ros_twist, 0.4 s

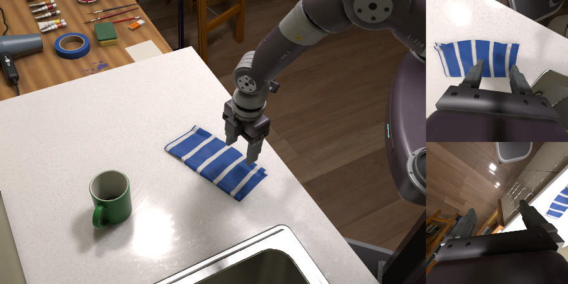R 327 -244 279, 0 0 -100, 0 100 0, 94. L 442 138 81, 0 -1 -100, -83 56 -1, 58. Camera 352 793 857, 15 -64 -76, -96 -29 5

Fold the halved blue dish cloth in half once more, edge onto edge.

right_twist: {linear: {x: -0.001, y: 0.001, z: 0.000}, angular: {x: 0.00, y: 0.00, z: 0.00}}
right_gripper: {position: 0.094}
left_twist: {linear: {x: -0.060, y: 0.054, z: -0.010}, angular: {x: 0.02, y: -0.01, z: 0.38}}
left_gripper: {position: 0.058}
